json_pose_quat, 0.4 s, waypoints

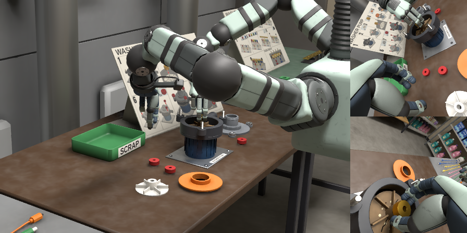R 428 9 120, -1 -1 -100, -44 90 0, 29, tips 14 18 105, 20 59 105, 5 60 106, -8 35 48. L 426 274 176, 0 0 -100, -47 88 0, 31, tips 13 -18 104, 20 -61 105, 5 -61 105, -8 -34 55. Base. Camera -330 1405 643, 49 -81 -32, -85 -53 3
{"right": {"position": [0.428, 0.009, 0.120], "rotation": [0.007, 0.228, -0.974, 0.004], "gripper": 0.029, "thumb": [0.014, 0.018, 0.105], "index": [0.020, 0.059, 0.105], "middle": [0.005, 0.060, 0.106], "ring": [-0.008, 0.035, 0.048]}, "left": {"position": [0.426, 0.274, 0.176], "rotation": [0.002, 0.243, -0.970, -0.001], "gripper": 0.031, "thumb": [0.013, -0.018, 0.104], "index": [0.020, -0.061, 0.105], "middle": [0.005, -0.061, 0.105], "ring": [-0.008, -0.034, 0.055]}, "base": [0.000, 0.000, 0.000]}

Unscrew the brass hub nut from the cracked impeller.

{"right": {"position": [0.427, 0.010, 0.120], "rotation": [0.004, -0.258, -0.966, 0.006], "gripper": 0.034, "thumb": [0.013, 0.016, 0.104], "index": [0.020, 0.062, 0.105], "middle": [0.006, 0.063, 0.106], "ring": [-0.008, 0.033, 0.054]}, "left": {"position": [0.426, 0.275, 0.176], "thumb": [0.013, -0.017, 0.105], "ring": [-0.008, -0.034, 0.056]}}
